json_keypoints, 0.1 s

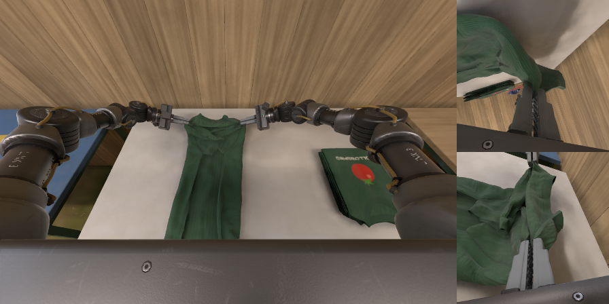R 679 -74 125, 15 89 -43, 87 9 49, 4. L 683 211 124, 16 -89 -43, 87 -8 49, 4. Base. Head 0 55. Camera 123 0 660, 57 0 -82, 0 -100 0
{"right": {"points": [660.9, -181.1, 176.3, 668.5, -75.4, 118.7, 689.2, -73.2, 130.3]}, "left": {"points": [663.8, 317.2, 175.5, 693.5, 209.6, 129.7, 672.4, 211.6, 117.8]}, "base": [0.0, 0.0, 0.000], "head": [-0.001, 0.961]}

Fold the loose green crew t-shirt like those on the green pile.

{"right": {"points": [646.1, -180.8, 181.9, 649.4, -75.7, 122.7, 669.6, -70.9, 137.9]}, "left": {"points": [649.0, 319.2, 180.8, 671.4, 209.9, 135.5, 655.8, 213.5, 123.5]}, "base": [-0.1, 0.0, 0.000]}
